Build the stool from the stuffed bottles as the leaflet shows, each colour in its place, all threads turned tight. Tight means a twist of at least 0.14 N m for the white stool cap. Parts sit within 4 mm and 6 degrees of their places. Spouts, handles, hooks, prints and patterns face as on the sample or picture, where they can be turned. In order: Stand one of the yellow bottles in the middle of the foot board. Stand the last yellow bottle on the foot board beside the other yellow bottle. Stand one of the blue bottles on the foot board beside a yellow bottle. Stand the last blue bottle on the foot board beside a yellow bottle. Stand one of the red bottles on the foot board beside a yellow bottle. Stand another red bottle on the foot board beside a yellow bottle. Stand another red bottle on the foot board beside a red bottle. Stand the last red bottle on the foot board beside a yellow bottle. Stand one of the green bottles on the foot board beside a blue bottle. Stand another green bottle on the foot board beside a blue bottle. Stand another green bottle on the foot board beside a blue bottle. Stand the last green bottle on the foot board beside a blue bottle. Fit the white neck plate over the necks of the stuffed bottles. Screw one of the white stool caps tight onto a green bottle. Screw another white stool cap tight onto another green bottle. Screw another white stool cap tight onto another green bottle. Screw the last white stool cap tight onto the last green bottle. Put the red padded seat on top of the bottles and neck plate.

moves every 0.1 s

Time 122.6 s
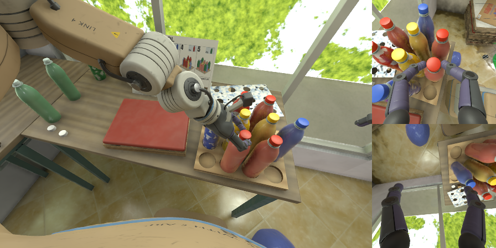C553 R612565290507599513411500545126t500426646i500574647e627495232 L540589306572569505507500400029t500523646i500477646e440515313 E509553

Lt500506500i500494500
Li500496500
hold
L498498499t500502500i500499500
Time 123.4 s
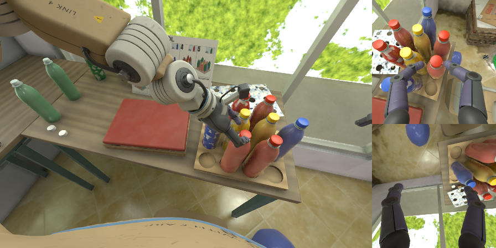C553 R612565290507599513411500545126t500426646i500574647e627495232 L535583308571570508511500401041t500529646i500471646e437510311 E509553

L462488516498491503500
L454494521498488505500
L452498523498487505500
L451499523498487505500
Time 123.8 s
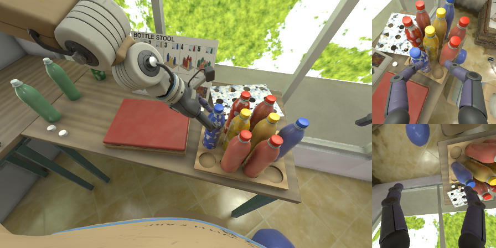C553 R612565290507599513411500545126t500426646i500574647e627495232 L516581318564575517528498404041t500529646i500471646e422506309 E509553

L451499523499487504500e467493490
L452499522499487504500
L451499523499486504500
L452499523499486504500
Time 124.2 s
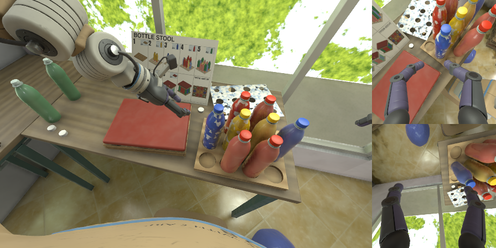C553 R612565290507599513411500545126t500426646i500574647e627495232 L494581329555578528547499412041t500529646i500471646e407504305 E509553

L452499522500487503500
L452498522500487503500e473500486
L452499523500486503500e476500486
L452499523501486503500
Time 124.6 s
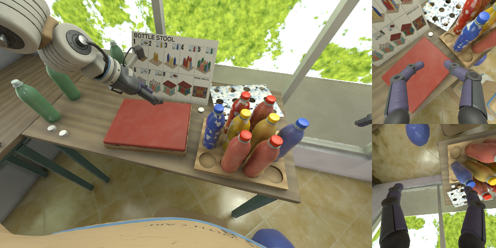C553 R612565290507599513411500545126t500426646i500574647e627495232 L474581340546580539564500423041t500529646i500471646e394505298 E509553

L452499523501486502500
L452498523501486502500e477513488
L453499523501486502500e480514489
L452499523502486502500e483511489
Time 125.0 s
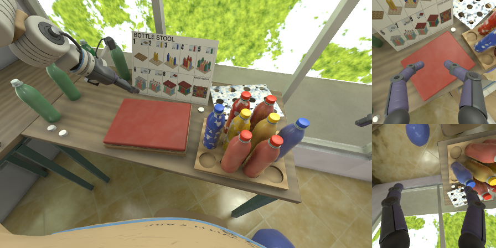C553 R612565290507599513411500545126t500426646i500574647e628495232 L452581351535581548579503438041t500529646i500471646e383510292 E509553

L453498523502486502500e485508489
L452499523502486501500e486511490
L454499522503486501500e487515492
L453499523503486501500
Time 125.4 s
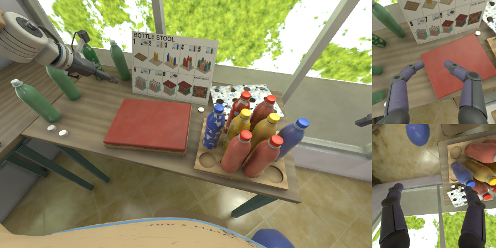C553 R612565290507599513411500545126t500426646i500574647e628495232 L431581362523579557590505456041t500529646i500471646e376515287 E509553

L452499523503486501500
L453499523504486500500
L454499522504486500500
L452499523505486500500
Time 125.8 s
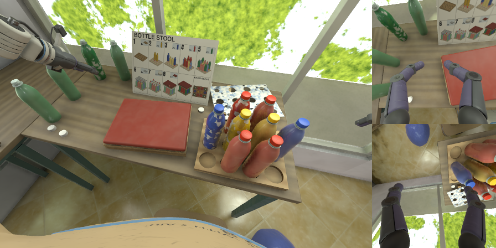C553 R612565290507599513411500545126t500426646i500574647e628495232 L410581374510576564597507476041t500529646i500471646e372520284 E509553

L453498523505487500500
L454498522505487500500e500502501
L453498522506487500500
L454498523506487499500
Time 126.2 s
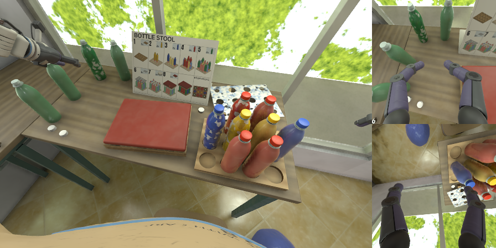C553 R612565290507599513411500545126t500426646i500574647e628495232 L388581385498571570600506496041t500529646i500471646e371522284 E509553

L454499523506487499500
L455498523507487499500
L454498523507487499500
L454498523507488499500
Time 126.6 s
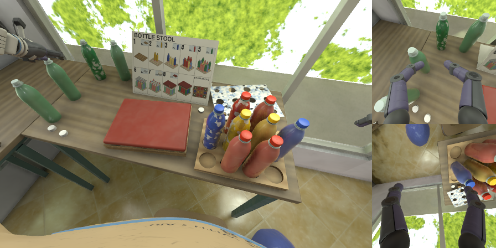C553 R612565290507599513411500545126t500426646i500574647e628495232 L367582395485565574599503516041t500529646i500471646e374525287 E509553

L458498522507489499500
L464498519507490499500
L474498514505493499500
L486497508504496500500
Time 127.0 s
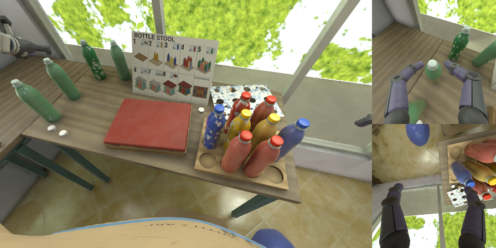C553 R612565290507599513411500545126t500426646i500574647e628495231 L352582403477560577596500528041t500529646i500471646e379528294 E509553

L495497503
L499497500501499500500
L501498499
hold
hold
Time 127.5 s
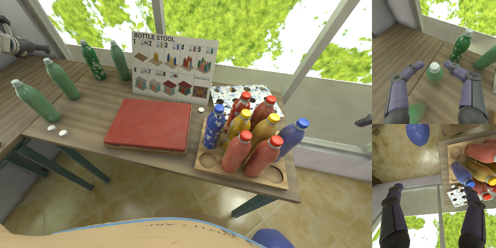C553 R612565290507599513411500545126t500426646i500574647e628495231 L351581404476559577595500530041t500529646i500471646e380529296 E509553

hold
L502498498
L504498498
hold
hold
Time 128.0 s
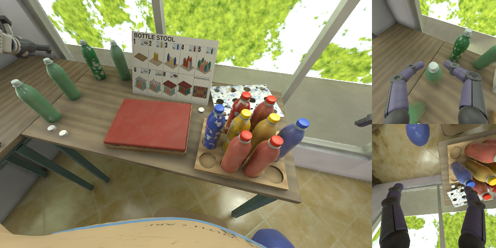C553 R612565290507599513411500545126t500426646i500574647e628495231 L352581404476559577595500530041t500529646i500471646e380529295 E509553

hold
L500503499
L499509501
L499515503
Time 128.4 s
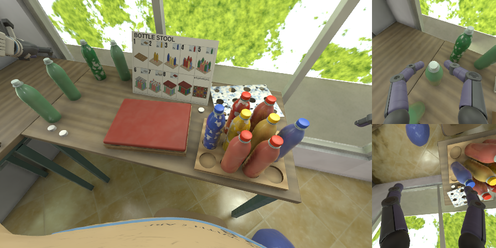C553 R612565290507599513411500545126t500426646i500574647e628495232 L352584405476559577595500530041t500529646i500471646e381531296 E509553

L499517505t500496500i500505500
L499514503
L500510501t500496500i500505500
L500504500t500496500i500505500
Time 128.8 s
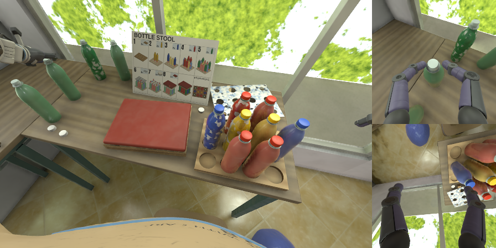C553 R612565290507599513411500545126t500426646i500574647e628495231 L351591407476559577595500530032t500525646i500476646e384536300 E509553

Lt500496500i500505500
Lt500496500i500505500
Lt500496500i500505500
Lt500496500i500505500
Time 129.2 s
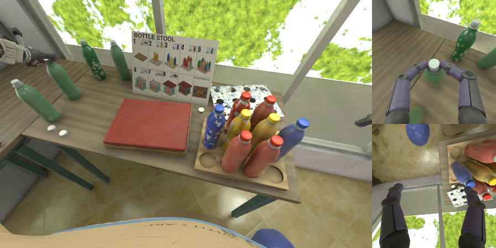C553 R612565290507599513411500545126t500426646i500574647e628495231 L351591407476559577595500530022t500520646i500481647e385536300 E509553

Lt500496500i500501500
Lt500499500i500504499
Lt500496498i500510496
Lt500493497i500515494
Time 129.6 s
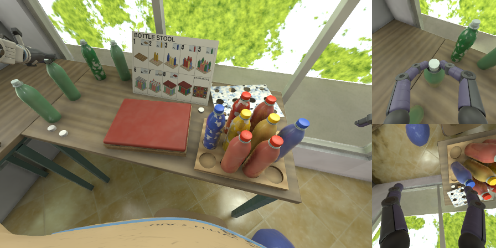C553 R612565290507599513411500545126t500426646i500574647e628495231 L351591407476559577595500530020t500519646i500483646e385536300 E509553

Lt500492497
Lt500491497
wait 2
L500498497
hold
L501497498
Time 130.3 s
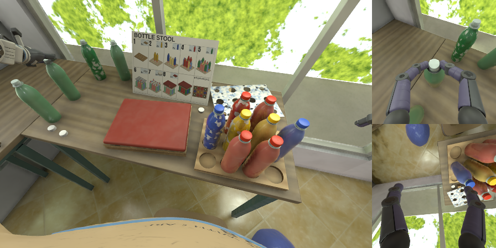C553 R612565290507599513411500545126t500426646i500574647e628495231 L351591407476559577595500530019t500519645i500483646e385536300 E509553

hold
hold
L501493498
L501486498
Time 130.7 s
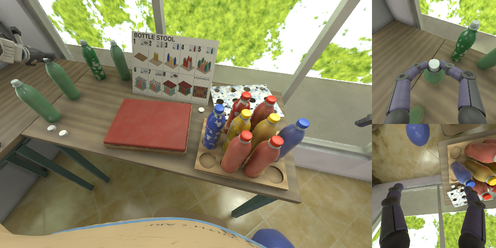C553 R612565290507599513411500545126t500426646i500574647e628495231 L351590407476559577595499530019t500519646i500483646e385536300 E509553

L502477497
L507469496
L522472491500503501500
L538480486500506501500
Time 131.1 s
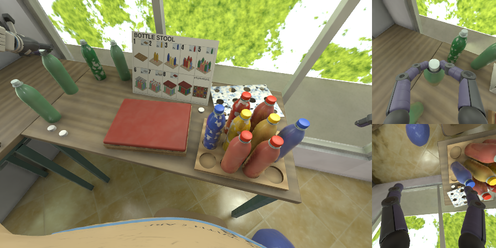C553 R612565290507599513411500545126t500426646i500574647e628495231 L357580404478559578596500527019t500519646i500483646e381529296 E509553

L548485484500508500500
L552488483500509499500e489490485
L553489483500509500500e493491489
L552490483500509500500e496492493
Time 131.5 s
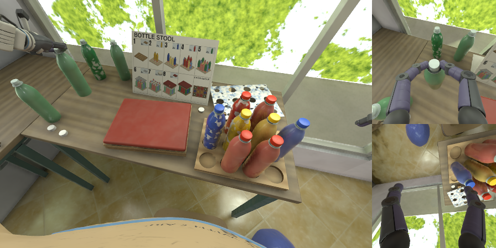C553 R612564290507599513411500545126t500426646i500574647e628495231 L380575398488558580599501514019t500519646i500483646e374524288 E509553

L553490483500509499500
L552490483500509499500
L552491483499509500500
L552492483499509500500
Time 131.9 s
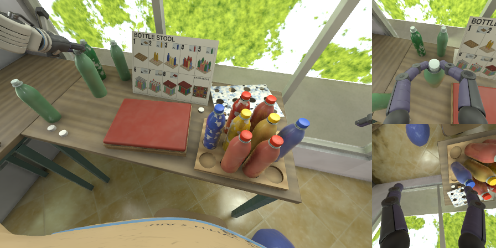C553 R612565290507599513411500545126t500426646i500574647e628495232 L400572391497558581600500503019t500519646i500483646e374521286 E509553

L553493484500510500500
L553495484500510500500
L551497484500509499500
L552498483499509499500e515489513
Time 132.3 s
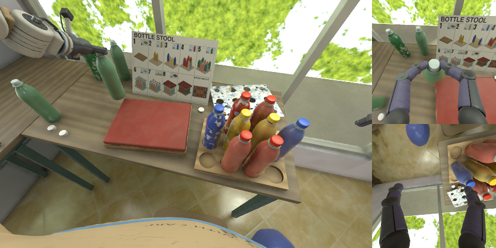C553 R612565290507599513411500545126t500426646i500574647e628495232 L426571383510558580599500487019t500519646i500483646e377519290 E509553

L552498483499509500500e518488515
L553498483500509500500e520490516
L551498483500509500500e521491516
L552498483500509500500e524490517
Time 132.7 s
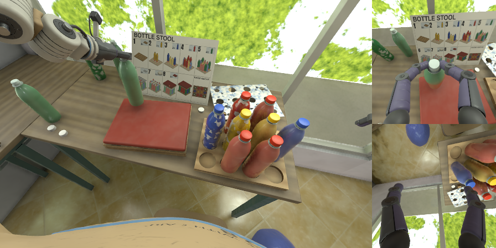C553 R612565290507599513411500545126t500426646i500574647e627495231 L449570376521559578597501474019t500519646i500483646e385514296 E509553

L551498483500509499500e527491517
L553498483500509499500e529492517
L553499483500509500500e531492516
L550498483500509500500
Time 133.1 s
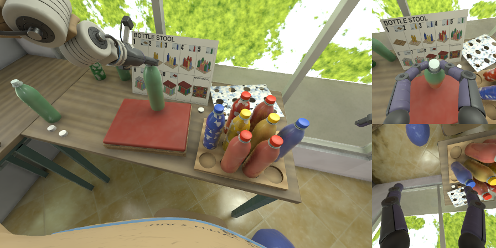C553 R612565290507599513411500545126t500426646i500574647e627495231 L472571368531559575592500461019t500519646i500483646e398510303 E509553

L550498483500509500500
L551498483500509500500
L552498483500509500500
L552498483500510500500
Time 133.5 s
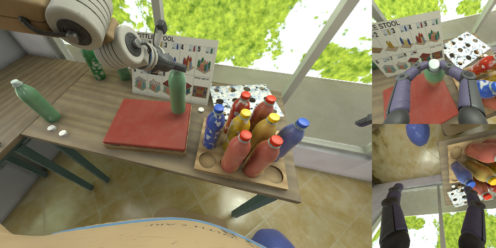C553 R612565290507599513411500545126t500426646i500574647e627495231 L493571362539559570587501451019t500519646i500483646e414507308 E509553

L551498484500510499500e536498506
L549498484500509499500
L548499484500509499500
L545502484500509500500
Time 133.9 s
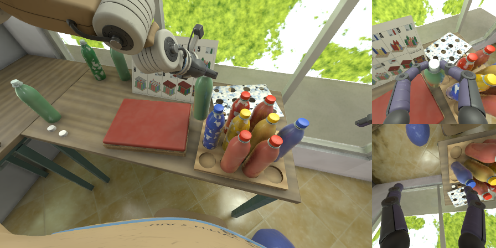C553 R612565290507599513411500545126t500426646i500574647e627495231 L518571354550559563578500438019t500519646i500483646e430507310 E509553

L536507487500507500500
L528513490500506499500
L518519493
L510523495i500512496
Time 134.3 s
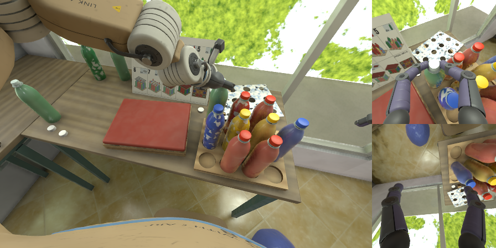C553 R612565290507599513411500545126t500426646i500574647e627495232 L530579350554559559574500433019t500519646i500483646e440512312 E509553

L504518497
L500511499
L498504499
hold
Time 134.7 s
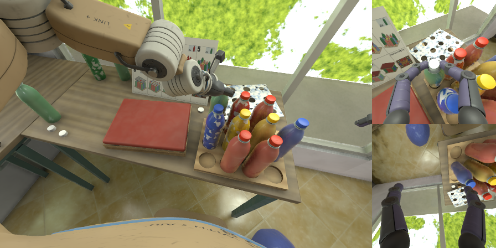C553 R612565290507599513411500545126t500426646i500574647e627495231 L531584350555559559574500433019t500518645i500483646e442517313 E509553

hold
hold
hold
hold
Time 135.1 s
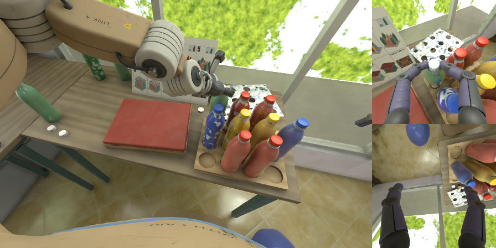C553 R612565290507599513411500545126t500426646i500574647e627495231 L531584350555559559574500432019t500518645i500483646e442517313 E509553

L497499499
hold
hold
hold
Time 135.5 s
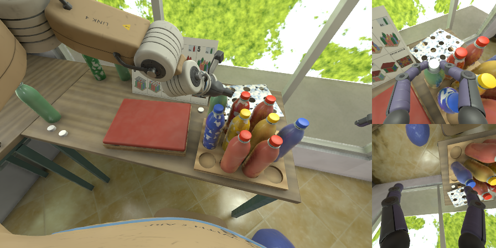C553 R612565290507599513411500545126t500426646i500574647e627495231 L530584350555559559574500433019t500518645i500483646e441517313 E509553

L499500499
L499503499
L499504498
L499505498
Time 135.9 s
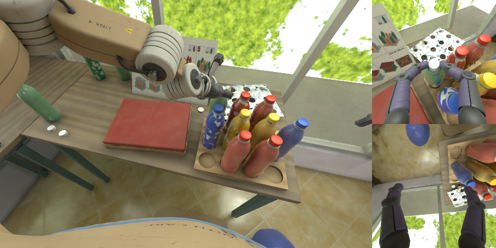C553 R612565290507599513411500545126t500426646i500574647e627495231 L530586350555559559574500433019t500518645i500483646e442518313 E509553

L499505498
L498505499
L498504499
L499503499
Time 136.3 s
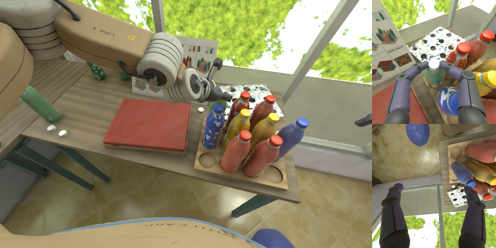C553 R612565290507599513411500545126t500426646i500574647e627495231 L530589350555559559574500433019t500518645i500483646e442520313 E509553

hold
hold
hold
E495497
L498499499 E482490
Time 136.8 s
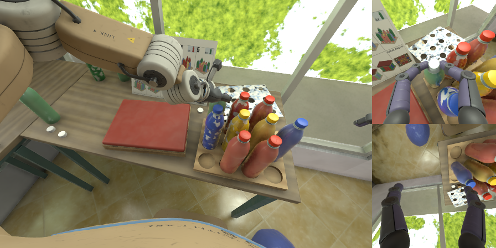C553 R611565291507599514410500544126t500426646i500574647e627495233 L529589350554559560575500433019t500518645i500483646e441520313 E508552

E471485
E473486
hold
hold
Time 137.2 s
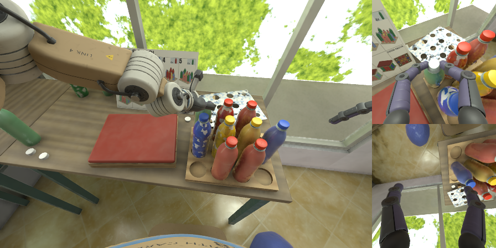C550 R604566302505599514406500535126t500426646i500574647e626496245 L517590352548559565581500441019t500518645i500483646e433521306 E503549

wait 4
L499500499i500511497
Lt500496499i500505499
Lt500501500i500499500
Lt500503500i500498500
Lt500505500i500496500
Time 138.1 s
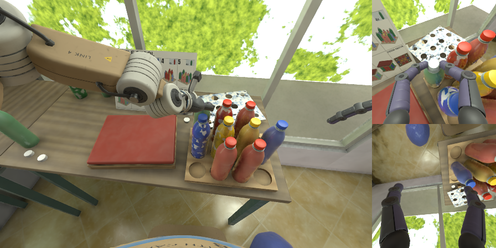C550 R604566302505599514406500535126t500426646i500574647e626496246 L516591352547559566581500442022t500520646i500481647e433522305 E502549

Lt500506500i500494500
Li500493500
hold
Lt500503501i500496500
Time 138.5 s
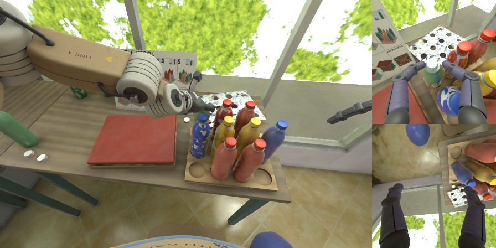C550 R604566302505599514406500535126t500426646i500574647e626496246 L516591352547559565581500442035t500525646i500474647e433522305 E502549

L498493498t500504501i500497500
L497487496
L488483495500498500500t500502500
L476481495498496501500
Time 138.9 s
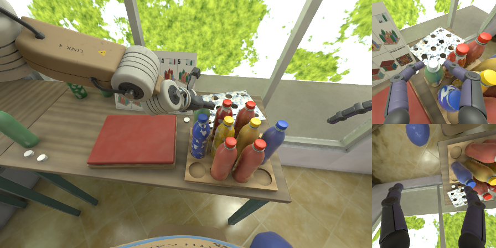C550 R604566302505599514406500535126t500426646i500574647e626496246 L514587351547559566582500442041t500529647i500471647e431519305 E502549

L463486496497493501500
L452493496496490501500
L448497497495488501500e474488493
L445498498495487501500e475489492
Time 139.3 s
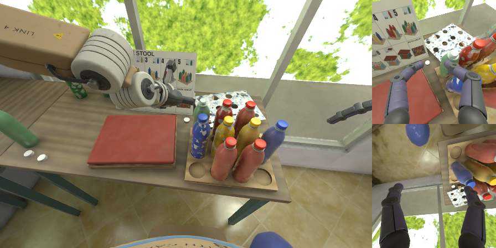C550 R604566302505599514406500534126t500426646i500574647e626496246 L495583350537563568589498454042t500529646i500471647e419513302 E502549

L445499498495487501500e473491491
L445499498496487501500
L445498497496487501500
L446498497496487501500
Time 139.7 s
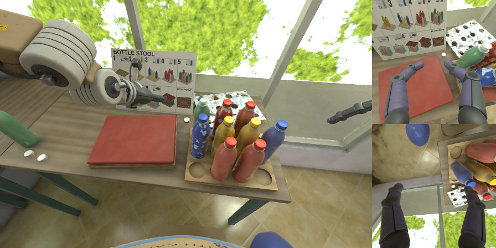C550 R604566302505599514406500534126t500426646i500574647e626496246 L471583350523568570596496472042t500529646i500471647e406509298 E502549

L446499498497487501500
L446499498497487501500
L447499497497487501500e475498484
L446499497498487501500
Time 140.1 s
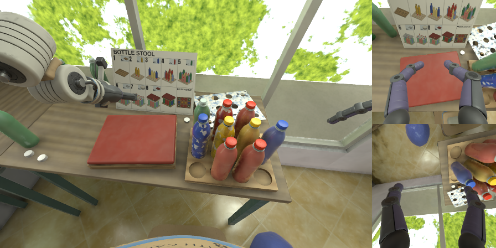C550 R604566302505599514406500534126t500426646i500574647e626496246 L447583349509571570600496491042t500529646i500471647e393509291 E502549

L447498498498487501500
L446498498498487502500
L446499498499487502500
L447499498500487501500e480505482
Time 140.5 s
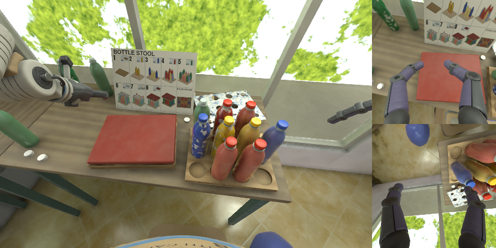C550 R604566302505599514406500534126t500426646i500574647e626496246 L423582349494573568599498511042t500529646i500471647e381511283 E502549

L447498498500487501500
L447497497500487502500
L447498497500487502500
L447498498500486502500
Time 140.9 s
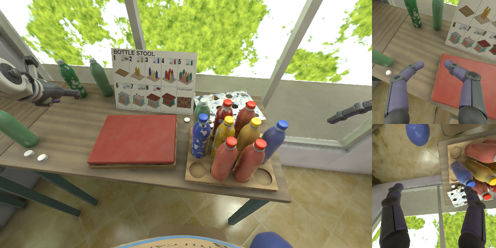C550 R604566302505599514406500534126t500426646i500574647e626496246 L399582349480573565596499530042t500529646i500471647e372515273 E502549

L446499498501486502500
L447499498502487502500
L447498498502487502500e490508486
L448498498502487502500e492506487
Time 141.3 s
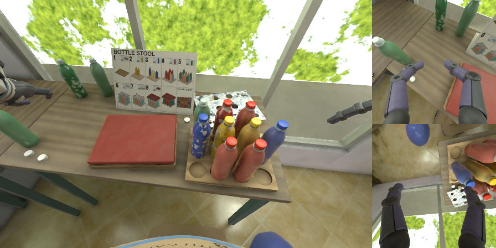C550 R604566302505599514406500534126t500426646i500574647e627496246 L375582349466572561588501548042t500529646i500471647e366520266 E502549

L447498498502487502500e493510490
L448498497502487502500e494513493
L448498497503487502500
L448498498503488503500
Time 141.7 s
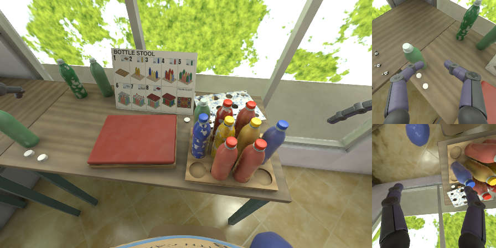C550 R604566302505599514406500534126t500426646i500574647e627496246 L351582348453569555576501564042t500529646i500471647e363525261 E502549

L451498498503488503500
L456498498504489503500
L466498499503492503500
L478497499502495502500
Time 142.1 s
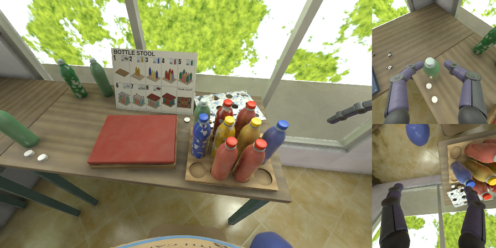C550 R604566302505599514406500534126t500426646i500574647e627496246 L331582348442565549565501576042t500529646i500471647e362527260 E502549

L490497499
L498498499501499501500
hold
hold
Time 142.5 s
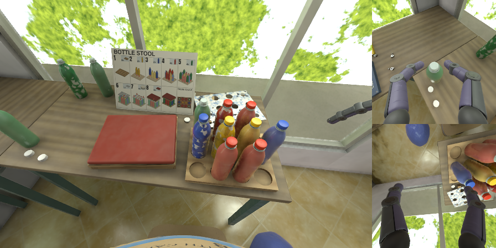C550 R604566302505599514406500535126t500426646i500574647e627496246 L328582348441564549564500577042t500529646i500471647e362528260 E502549

L501498499
hold
hold
L503497499
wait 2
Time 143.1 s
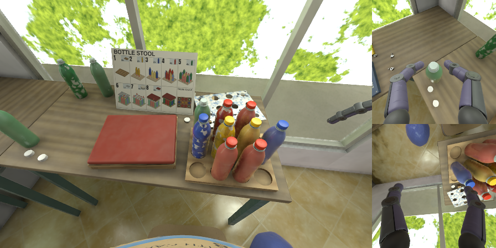C550 R604566302505599514406500535126t500426646i500574647e627496246 L329582348441564549564500577042t500529646i500471647e362528260 E502549

hold
L499504499
L498510500
L497515501
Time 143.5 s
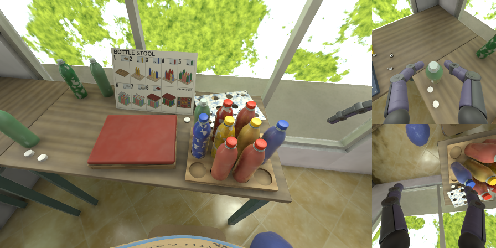C550 R604566302505599514406500534126t500426646i500574647e627496246 L328584348440564549564500577042t500529646i500471647e362528261 E502549

L496518502t500494500i500505500
L496516501
L498511500t500494500i500505500
Lt500494500i500505500
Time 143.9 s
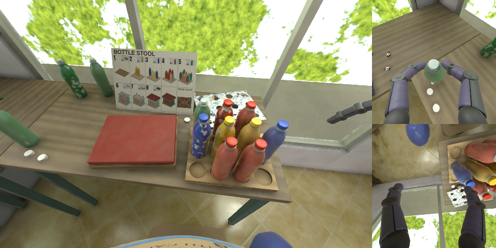C550 R604566302505599514406500534126t500426646i500574647e627496246 L326592350440564549564500577032t500524646i500475647e362530262 E502549

L500499499t500494500i500505500
L501498499t500494500i500505500
Lt500494500i500505500
Lt500499500i500501500
